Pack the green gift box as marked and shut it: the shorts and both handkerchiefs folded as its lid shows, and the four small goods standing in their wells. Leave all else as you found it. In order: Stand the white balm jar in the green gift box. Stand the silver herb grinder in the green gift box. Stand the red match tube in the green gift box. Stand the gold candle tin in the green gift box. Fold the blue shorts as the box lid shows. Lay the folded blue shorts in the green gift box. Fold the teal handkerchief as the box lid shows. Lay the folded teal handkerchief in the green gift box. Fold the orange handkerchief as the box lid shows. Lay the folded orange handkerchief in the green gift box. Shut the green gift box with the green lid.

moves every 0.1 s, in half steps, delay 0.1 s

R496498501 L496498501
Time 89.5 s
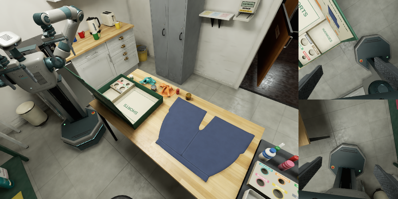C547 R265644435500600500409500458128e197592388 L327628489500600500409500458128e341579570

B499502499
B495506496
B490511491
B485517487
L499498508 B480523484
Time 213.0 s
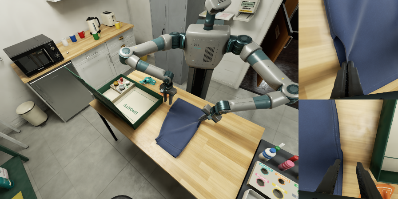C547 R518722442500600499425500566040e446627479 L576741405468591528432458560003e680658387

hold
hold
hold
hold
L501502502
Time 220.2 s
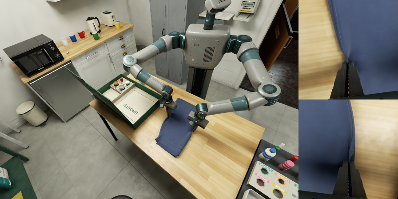C547 R518743420506600494425508566003e452640470 L559743384494600505425492566003e645651382

R501464502507500509500 L502464503493500491500
R501464502506500508500 L501464502494500492500
R501476502505500506500 L501476502496500495500
L501488502498500497500
hold
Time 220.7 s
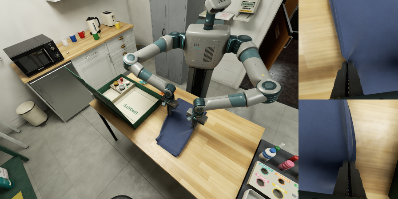C547 R518736420500600499425500566003e455635466 L559736384499600500425499566003e641645382

hold
hold
R501512502495500494500 L501510502
R500528503490500487500 L501524502
R498540504487500483500 L500536503
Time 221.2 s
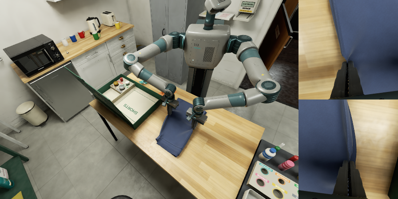C547 R518736420500600499425501566003e455635466 L559736384500600500425500566003e641645382

R496540505485500484512 L500534503
R495528506 L500524503
R493514511494500495523
R491504512499500498500
R490500513500500500515
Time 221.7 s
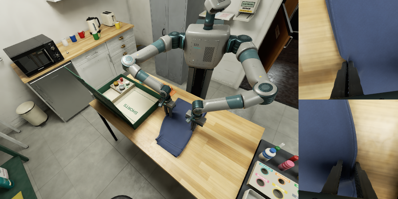C547 R517744421510599491425513565029e449642474 L558742385500600500425500566003e640649382

R492492509502500503500
R495484506504500505514
R496478505505500506500
R498478504505500506500e511476481
R504490499e513486480 Le496502501
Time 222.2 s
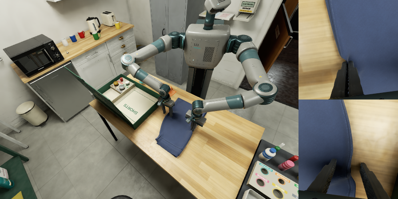C547 R515742423508599492425511565058e448641475 L558742384500600500425500566003e640649382

R511504494
R511514494
R506520498
R503520500
R501516502
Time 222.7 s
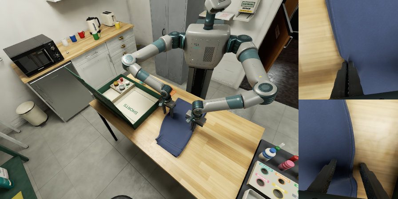C547 R516743422506600494425508566058e450641472 L558742385500600500425500566003e639648382

R501510502
hold
R501504502
hold
hold
R506504498499500498490
